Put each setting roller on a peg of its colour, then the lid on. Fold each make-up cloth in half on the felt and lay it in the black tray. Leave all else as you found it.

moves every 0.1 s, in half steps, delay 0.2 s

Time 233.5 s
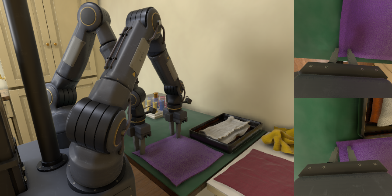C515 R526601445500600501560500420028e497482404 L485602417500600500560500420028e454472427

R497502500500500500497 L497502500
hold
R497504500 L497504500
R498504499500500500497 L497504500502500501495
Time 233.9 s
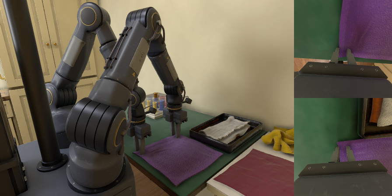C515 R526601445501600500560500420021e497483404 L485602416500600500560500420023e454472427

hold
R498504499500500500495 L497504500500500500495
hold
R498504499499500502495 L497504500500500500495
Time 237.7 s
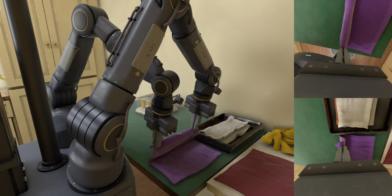C515 R543583423484597520559525423004e510472372 L502583394484596520559526423003e455477408

R518514474509500505500 L517516475508500506500
R518516474509500505500 L517516475508500506500
R517516475509500507500 L517516475508500506500
R516514477509502507500 L514514476508500506500
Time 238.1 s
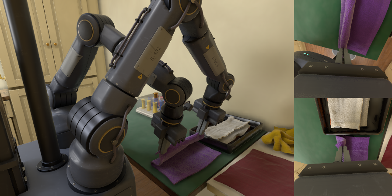C515 R547585417480594526557533425004e516474366 L506586389479594527557534425003e460484402

R513512480508502506500 L512514479509500507500
R511510483509500505500 L510512485508500506500
R510512485 L508512486506500505500
R510514485503500502500 L508514486
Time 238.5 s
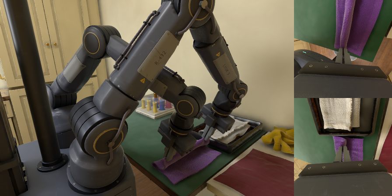C515 R551589412475591533555542428003e522479361 L510590384474591534555542428003e466495395

R508516486503500502500 L507516485502500501500
R508516486503500502500 L508518486502500501500
R507518488503500502500 L508518486503500502500
R506518489503500502500 L506518489503500502500
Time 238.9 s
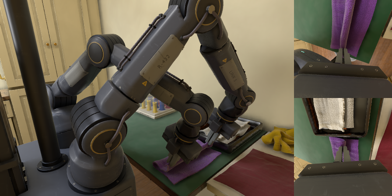C515 R553592409473590535554544429003e524481360 L512592381473590535554544429003e468500393

R505514491 L503514493
R504508495502500501533 L501510496502500501533
L500504497
hold
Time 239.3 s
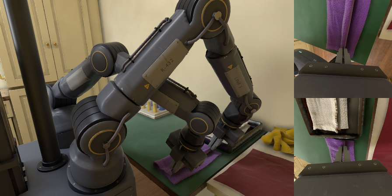C515 R555596407472589536554546429003e527484359 L514596379471588537554547430003e470506390

hold
hold
hold
hold
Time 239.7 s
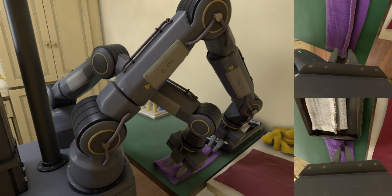C515 R555596407471588537553547430021e528485359 L514596378471588537553547430036e470507390

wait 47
R496498499
L496498502
R497498500
hold
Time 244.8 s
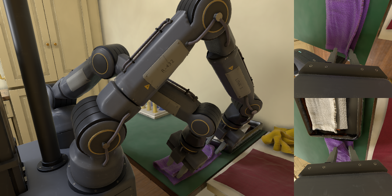C515 R555596406471588537553547430036e528484358 L514596378471588537553547430036e470507390

hold
R497498500500500497500 L497500500498500499500
R496498502498500496503 L497500500497500498503
R498498503494500495500 L497498500494500495500
R498498506489502491507 L498498499489500491506
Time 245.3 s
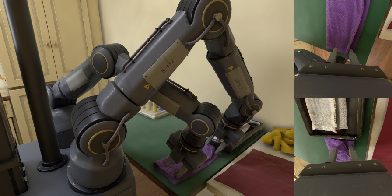C515 R555596406472589537554546429036e528484359 L514597379471589537553546429036e470506390

R498498506486502489500 L497500498486500489500
R495498506484500488504 L496498499483500486504
R498500506481500485500 L497498498481500485500
R498500506481500485503 L498500499481500485503
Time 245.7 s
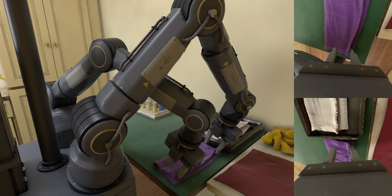C515 R554596407477592531556539426043e525482362 L514597378476592531556539427042e469502392

R496500505482500488500 L500502497483500486500
R498500503483500489500 L498500499484500488500
R498500503486500489500 L498500499487500490500
R499502502490500490500 L498502499489500491500
